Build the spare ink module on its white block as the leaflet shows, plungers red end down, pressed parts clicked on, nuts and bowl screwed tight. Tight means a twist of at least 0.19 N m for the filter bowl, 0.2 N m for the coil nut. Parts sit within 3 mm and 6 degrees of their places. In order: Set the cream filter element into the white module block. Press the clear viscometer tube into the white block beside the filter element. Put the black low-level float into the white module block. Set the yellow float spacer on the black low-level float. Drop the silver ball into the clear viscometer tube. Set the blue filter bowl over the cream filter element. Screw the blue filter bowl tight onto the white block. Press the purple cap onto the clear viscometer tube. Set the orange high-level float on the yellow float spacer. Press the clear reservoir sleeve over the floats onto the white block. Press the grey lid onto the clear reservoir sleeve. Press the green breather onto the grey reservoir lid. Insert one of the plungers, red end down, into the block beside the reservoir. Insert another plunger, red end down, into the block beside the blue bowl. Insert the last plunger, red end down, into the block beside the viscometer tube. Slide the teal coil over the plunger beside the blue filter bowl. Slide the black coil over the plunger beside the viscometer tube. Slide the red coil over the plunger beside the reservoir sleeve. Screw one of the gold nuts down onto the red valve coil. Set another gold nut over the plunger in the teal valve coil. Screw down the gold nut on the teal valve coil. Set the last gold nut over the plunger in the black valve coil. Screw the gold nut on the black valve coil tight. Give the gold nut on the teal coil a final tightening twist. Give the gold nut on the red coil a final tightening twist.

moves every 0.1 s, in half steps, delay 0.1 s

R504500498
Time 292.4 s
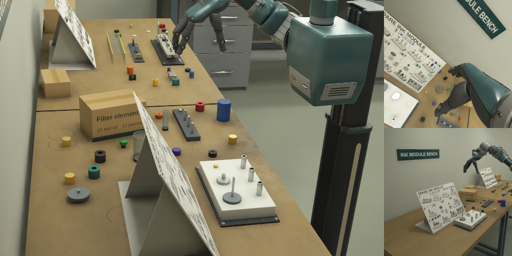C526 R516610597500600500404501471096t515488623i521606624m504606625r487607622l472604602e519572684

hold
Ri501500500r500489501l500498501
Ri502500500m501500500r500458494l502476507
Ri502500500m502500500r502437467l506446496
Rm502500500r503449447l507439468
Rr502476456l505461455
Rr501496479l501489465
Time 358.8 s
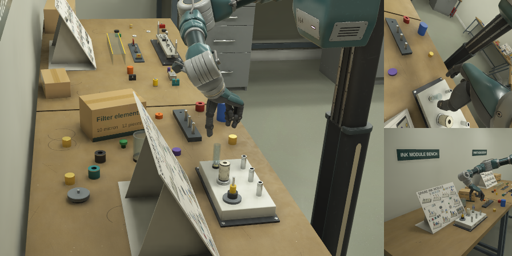C526 R533663599500600500569500572068t515506624i524587625m506592625r490540566l479539560e513600657

R512504612500514500500i500496500m500495500
R512508612500514500500t500502500i500499500m501500500
R512512612502514499500t500506500i500497500m500498500r500500498l500500498
R513514611502516499500t499500500i500499500m500499500r500500499l500500499
R512514609502516499500t500504500i500497500m500497500
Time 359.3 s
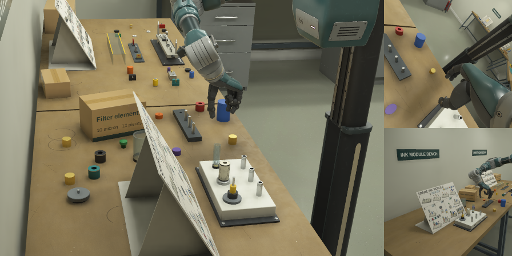C526 R535665630500600500578500563052t515514624i524581625m507582625r490540565l479539559e507599692

R512512609502516499500t500498500i500500501m500499500r500500501l500500501
R512512609502516499500i500501500
R512514609500516500500i500501500
R512514612500516500500
R513514611502516499500
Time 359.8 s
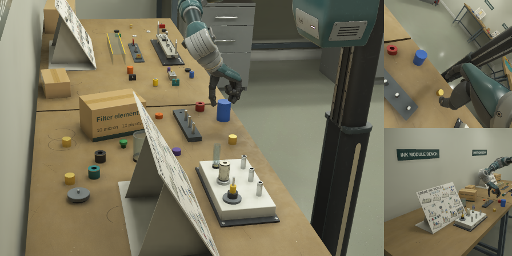C526 R538668656500600500585500552052t515513624i524581626m506581625r490540566l478539560e512598716

R512514609503514501500
R512514607501512502500
R511516598500510500500
R509516586502508499500
R508516562502506499500
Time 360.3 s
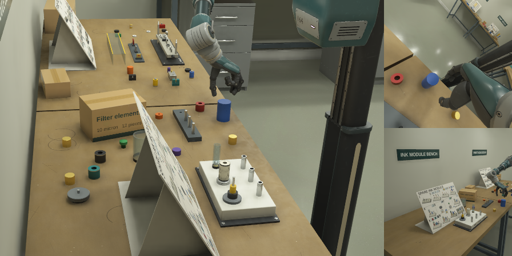C526 R540672684500600499591500541053t515513624i524581626m506581625r490540566l478539560e528593744

R506514537
R504510516
hold
R502500499
hold
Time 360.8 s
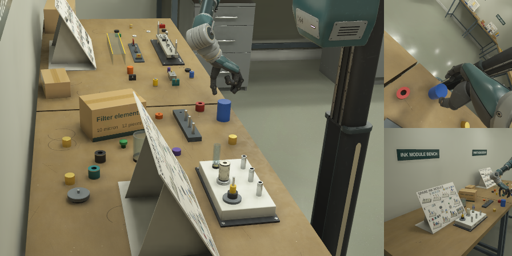C526 R541675694501600500592500539053t515513624i524581626m506581625r490540566l478539560e535592750

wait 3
R503498496
R502498495
hold
hold
R502500499
hold
